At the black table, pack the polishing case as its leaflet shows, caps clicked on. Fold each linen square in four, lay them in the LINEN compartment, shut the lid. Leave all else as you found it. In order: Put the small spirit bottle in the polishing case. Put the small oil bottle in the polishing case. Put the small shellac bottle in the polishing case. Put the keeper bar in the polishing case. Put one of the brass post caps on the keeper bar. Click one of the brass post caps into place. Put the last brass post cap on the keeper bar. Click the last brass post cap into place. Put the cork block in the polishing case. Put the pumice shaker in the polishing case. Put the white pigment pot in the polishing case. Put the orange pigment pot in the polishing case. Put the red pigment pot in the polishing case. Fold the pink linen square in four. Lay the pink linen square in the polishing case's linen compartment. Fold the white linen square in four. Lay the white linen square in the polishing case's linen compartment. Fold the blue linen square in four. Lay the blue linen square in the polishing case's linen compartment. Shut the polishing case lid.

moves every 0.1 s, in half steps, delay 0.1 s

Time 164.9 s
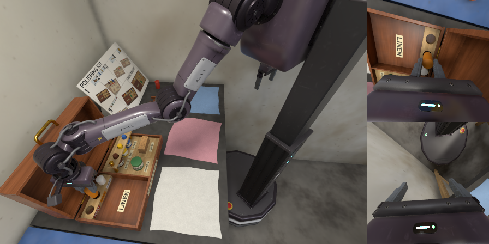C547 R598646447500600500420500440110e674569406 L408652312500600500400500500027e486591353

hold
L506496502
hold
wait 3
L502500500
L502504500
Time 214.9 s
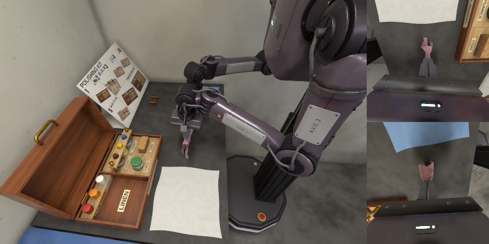C547 R502649400494600501597506479002e587605432 L494650365494600501403494522002e569605314

R532520495502500510500 L530516491502500510500
R530520495502500512500 L530518491502500510500
R530520495502500512500 L530520493500500512500
R530522495502500510500 L530522493500500512500
R528524495502500510500 L528522491502500512500
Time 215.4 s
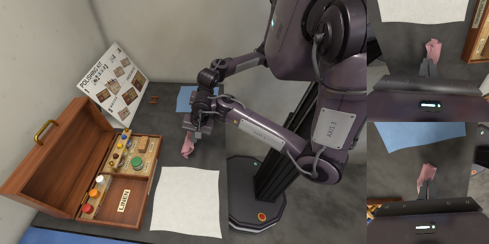C547 R510655398483599503596517479002e591604450 L503655364483599504404483522002e581602306

R528524495502500512500 L528522491502500512500e540488487
R530522495502500512500 L528522493502498512500e538486487
R530524495502500512500 L528520493502498512500e536484483
R530524493502500510500 L528520491502500512500e536484481
R530524495502500510500 L528522491502500512500e536482483
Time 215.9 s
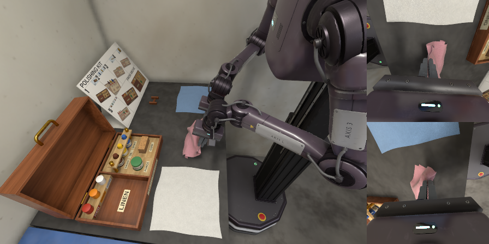C547 R517661397473596506594528480002e582598468 L510661362473596506406472521002e591598302

R530522495502502512500 L528522491502500512500e532480483
R532522495502502512500 L528520493502500512500e530480483
R504502500500500500500 L492490504498500496500
R504502500500500500500
hold
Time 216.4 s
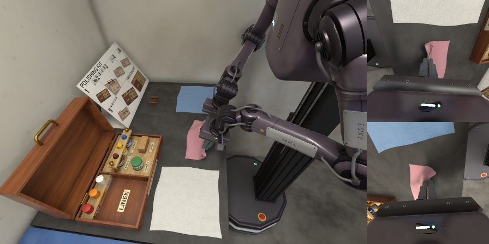C547 R519662396470595506593531480002e578596470 L511662362470595507407469521002e595596300

hold
hold
hold
R502498500
L500500500
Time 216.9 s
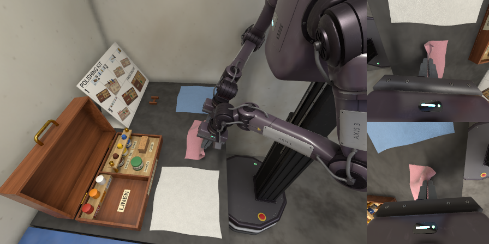C547 R519663396470595506593530480002e579596470 L512663361471595507407470521002e593597301

hold
hold
R504500500500500498500 L502500500500500498500
R504500498498500494500 L504500500500500494500
R504502498498500488500 L504502500498500488500
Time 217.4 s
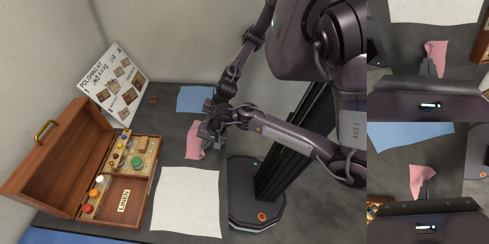C547 R519663396472596505594528480002e581597469 L511663362473596507406472521002e593597302

R504502500498500486500 L506502498498500486500
R506504500498500486500 L504502498498500484500
R506504500496500484500 L506504500496500484500
R506504500496500484500 L506504498496500486500
R508504498498500486500 L508504498498500486500
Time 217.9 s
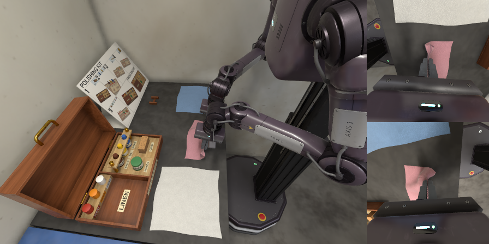C547 R520664396486599502597515479002e592602458 L512664361485599504403485521002e590599305

R508504498498500486500 L508504498498500484500
R510506500498500484500 L510506498496500484500
R512508500498500488500 L512506498496500488500
R512508498498502492500 L512506498498500492500
R514508498 L512508498
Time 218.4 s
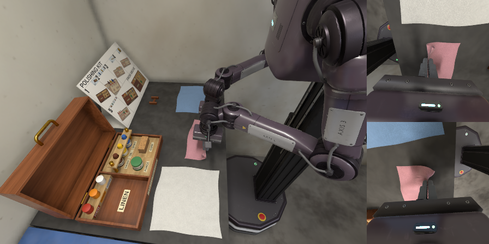C547 R522666395498600499598502479002e598604444 L514666361498600501402498522002e588601309

R514508498 L514508498
R514510498 L516510498
R514510498 L514510496500500500500
R512508498 L512508496
R508504498 L508504498
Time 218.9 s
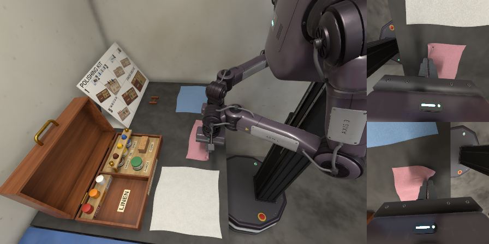C547 R526668394499600499598501478002e599604445 L518668360499600501402499522002e590600310

R506502500 L504502500
hold
hold
L502498500
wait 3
L502500498
hold
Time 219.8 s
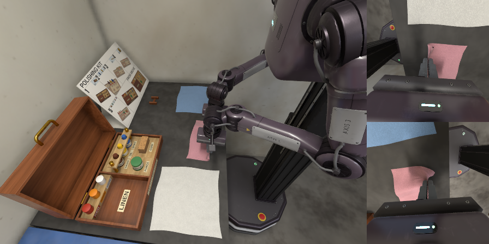C547 R526669394499600499598501478002e599603446 L519669360499600501402499522002e591600310

hold
L502498500
hold
R502502500500500500532 L502500500500500500532
R502504500 L502504500
R502504502 L502504500
hold
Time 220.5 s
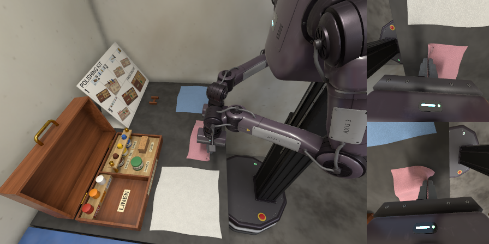C547 R526669394499600499598501478006e599603446 L519670360500600501402499522004e591600310

R504500500 L504500500
R508498496 L510500498
R516498494 L518498496
R522500496 L522498496
R524500496 L524498496
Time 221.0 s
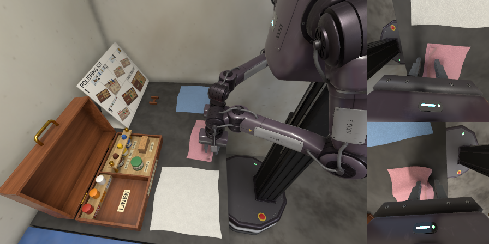C547 R529670394499600499598501478034e600603448 L522670359499600501402499522034e593599308

R524498496 L524500496
R522498496 L524500496
R524500494 L522498496
R524500496 L524500494
R524500496 L524500494
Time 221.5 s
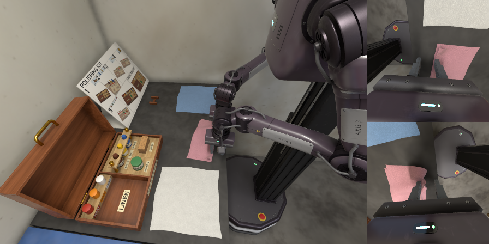C547 R535670392499600499598501478034e602602451 L528670357499600501402499522034e597596305

R520492496 L520492498
R512478498 L512478498
R506466498 L506466498
R502458498 L504458500
R500464500 L502464500
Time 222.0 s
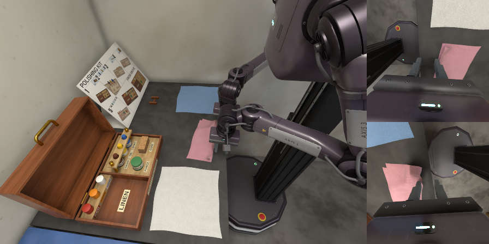C547 R538664392499600499598501478034e604601452 L530664357499600501402499522034e597595300

hold
R502496502
hold
hold
hold
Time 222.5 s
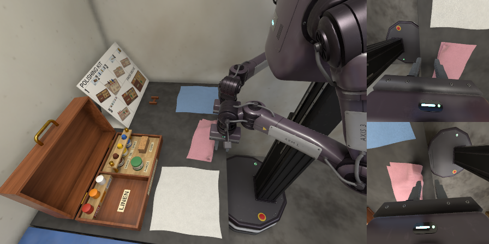C547 R538661392499600499598501478034e606601450 L530661357500600501402499522034e595595297

R502498506502506500500 L498498504500492500500
R502496514502516500500 L494498508500482500500
R502494524500526500500 L490498512500474500500
R505492532500532500500 L490498514500468500500
R505492536500534500500 L488498516498464500500
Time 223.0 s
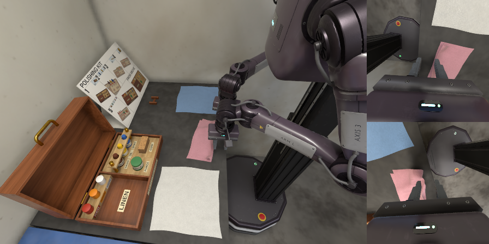C547 R538660397499600500592500461034e609600451 L528661359499600501400499503034e591597299

R503492536500536500500 L488498516498464500500
R503492534500536500500 L488498516500466500500
R503492536502536498500 L488500518500466498500
R503492536502536498500 L488500518500464500500e468514519
R501494536500534500500 L488500516500464500500e470512517
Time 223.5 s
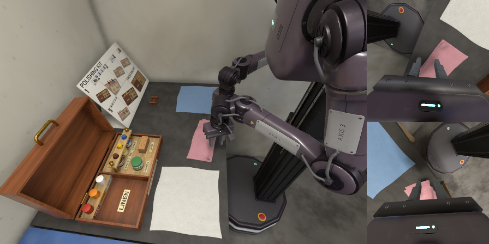C547 R539658406500600500576500435034e615598451 L525661364500600500404500473034e584599301

R501494536500534500500 L488502518500464500500
R501496536500536500503 L488504518500464500503
R497496538500536500500 L488504518500464500500
R495498538502534500505 L488506520500466500505
R495498536502534500500 L488508520500466500500
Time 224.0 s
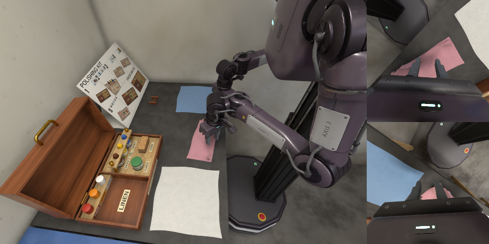C547 R538657416501600500550499413036e621595448 L521662369500600500419500441039e578602306

R495500538500536500500 L488508518500464500503
R495500540500536502500 L490510520500464500500
R495500538502534502504 L490510520500464500503
R493498538502534500500 L488510520500464500500
R493498540500534500500 L488510520500466500500
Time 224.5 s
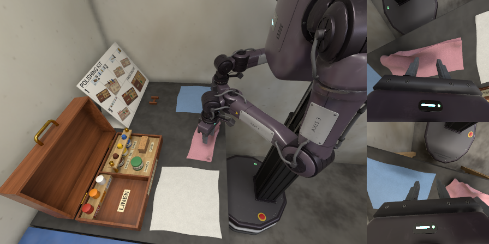C547 R536657427500600500518500402043e624594443 L518665374500600500444500417045e574604313

R493500536500532500500 L490510518500470500500
R495500528500528500500 L490508516500472502503
R496498522500520500500 L494506512500478502500
R500498516502514500500 L498504508500486500500
L500502502
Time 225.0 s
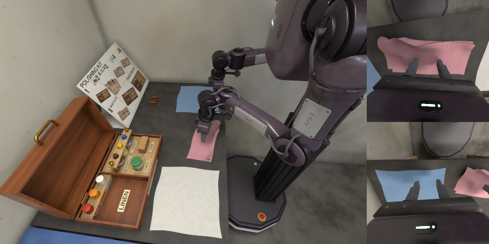C547 R534657435501600499493499400043e624595435 L515667379500600500466500406048e572605321

R502500500500502500500
hold
hold
hold
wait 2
R500498498
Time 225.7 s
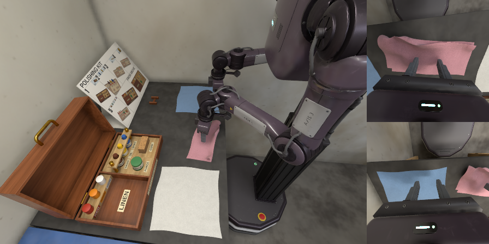C547 R534657436501600500491500400043e624595435 L515668379500600500468500405048e572605322

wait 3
L500500500
L500504498
L502508498
L504510500
L502508500
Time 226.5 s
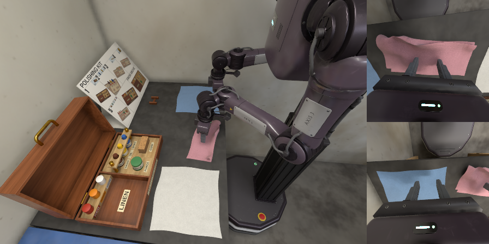C547 R534657436501600500491500400043e624595436 L515669379501600500468500405048e574605324

L500508498
L502508498
L502508500
L502506498
L502502498
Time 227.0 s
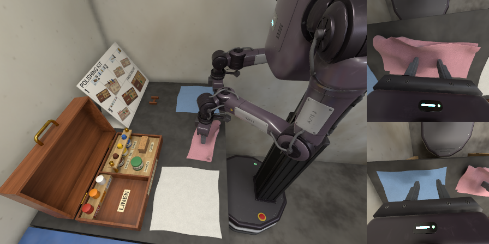C547 R534657436501600500491500400043e624595436 L515671379501600500468500405048e576605326

L502500500
hold
L500500498
hold
hold
hold
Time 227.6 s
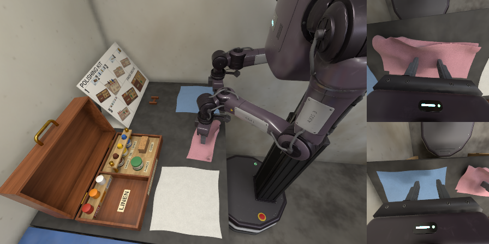C547 R534657436501600500491500400043e624595436 L515671379500600500468500405048e576605326

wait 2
L502502498
L502504498
L502504498500500500490
L502504498500500500490
L502504498500500500490
hold
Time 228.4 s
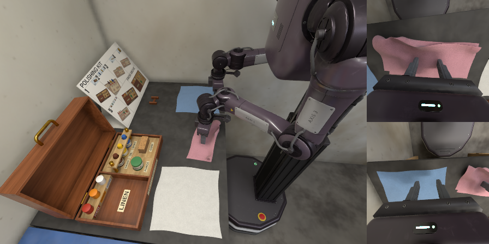C547 R534657436501600500491500400043e623595436 L515671379500600500468500405044e576605326

hold
L502502498
L502502498500498500492
L502504498
L502504498500500500500
hold
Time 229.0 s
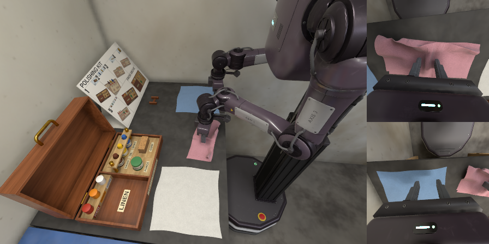C547 R534657436501600500491500400043e623595436 L515671379500600500468500405032e576605326

L502504498500500500490
L502502498500500500490
hold
L502504498
L502504498500500500493
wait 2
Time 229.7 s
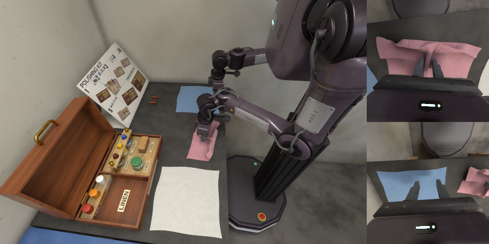C547 R534657436501600500491500400043e623595436 L515671379500600500468500405022e576605326

hold
hold
hold
L504502498500500500492
hold
L502504500500500500495
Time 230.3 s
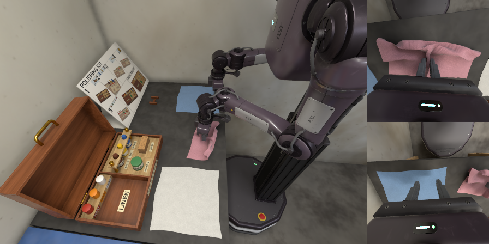C547 R534657436501600500491500400043e623595436 L515671379500600500468500405010e576605326

L502504498500500500495
hold
hold
hold
hold
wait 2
